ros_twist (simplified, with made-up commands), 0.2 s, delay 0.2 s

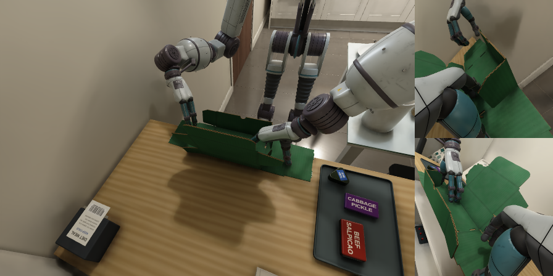R 556 -339 897, 25 16 -95, 75 59 30, 60, tips 21 18 153, 30 98 155, 6 98 154. L 623 -5 858, 23 -1 -97, -2 100 -2, 119, tips 22 14 152, 30 -131 153, 5 -131 154. Base. Camera 1033 12 1500, -52 -32 -79, -37 92 -13

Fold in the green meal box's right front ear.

right_twist: {linear: {x: -0.089, y: -0.008, z: -0.019}, angular: {x: 0.40, y: 0.03, z: -1.01}}
right_gripper: {position: 0.060}
right_thumb: {thumb_x: 0.000, thumb_y: 0.000, thumb_z: 0.000}
right_index: {index_x: 0.000, index_y: 0.000, index_z: 0.000}
right_middle: {middle_x: 0.000, middle_y: 0.000, middle_z: 0.000}
left_twist: {linear: {x: 0.000, y: 0.000, z: 0.000}, angular: {x: 0.00, y: 0.00, z: 0.00}}
left_gripper: {position: 0.109}
left_thumb: {thumb_x: 0.000, thumb_y: 0.000, thumb_z: 0.000}
left_index: {index_x: 0.000, index_y: 0.000, index_z: 0.000}
left_middle: {middle_x: 0.004, middle_y: 0.008, middle_z: -0.001}
cmd_vel: {linear: {x: 0.000, y: 0.000}, angular: {z: 0.00}}
